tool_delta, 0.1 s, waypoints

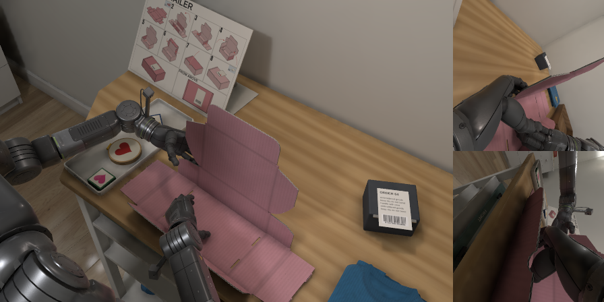R -90 1030 699, 46 78 43, -64 -5 77, 72, tips 13 3 125, 21 90 125, 4 91 125, -13 91 122, -27 93 108. L -97 936 824, 41 1 -91, -84 -38 -39, 78, tips 15 0 124, 21 -93 126, 4 -93 125, -12 -94 121, -27 -95 107. Base. Camera 1047, -1 74 68, 100 1 0

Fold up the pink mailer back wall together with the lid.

R510498508501503500501t514502500i506505500m500500500r500500500l500500500 L483527517506476523498t500500500i500501500m499503500r500503501l500499500 B500500501
